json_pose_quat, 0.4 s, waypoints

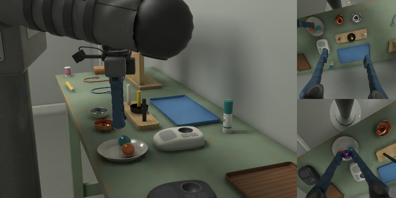R 301 -66 93, 1 1 -100, 9 100 1, 31. L 405 158 261, 0 0 -100, 12 99 0, 124. Camera 303 -968 421, 8 95 -30, 100 -8 -1
{"right": {"position": [0.301, -0.066, 0.093], "rotation": [0.003, 0.044, 0.999, 0.003], "gripper": 0.031}, "left": {"position": [0.405, 0.158, 0.261], "rotation": [0.000, -0.062, -0.998, 0.000], "gripper": 0.124}}

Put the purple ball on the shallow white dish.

{"right": {"position": [0.277, -0.074, 0.070], "rotation": [-0.001, -0.051, 0.999, 0.001], "gripper": 0.025}, "left": {"position": [0.404, 0.158, 0.261]}}
